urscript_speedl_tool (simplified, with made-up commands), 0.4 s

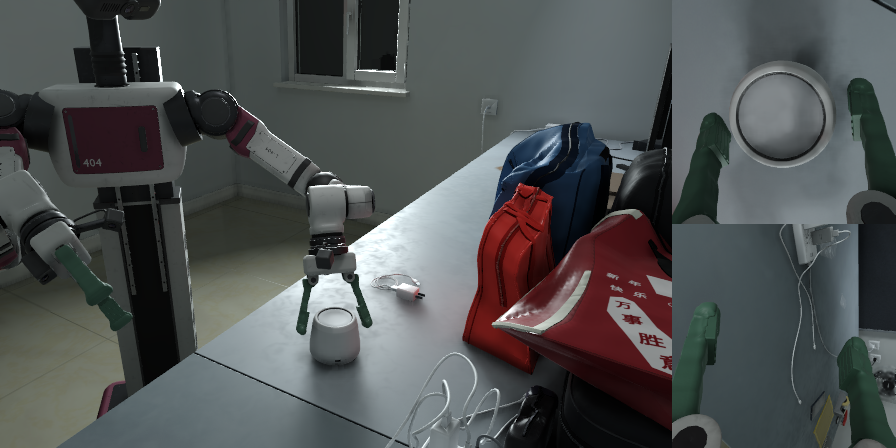R -292 343 578, 70 54 -46, 14 -74 -66, 100. L 0 485 763, 9 90 -42, -98 0 -20, 100. Camera 1291, 0 36 93, 100 -1 0

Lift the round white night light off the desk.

right: speedl(in_tool([0.000, 0.000, 0.000, 0.00, 0.00, 0.00]), a=5)
right: rq_move(0)
left: speedl(in_tool([0.000, -0.001, 0.001, 0.00, 0.00, 0.00]), a=5)
left: rq_move(103)
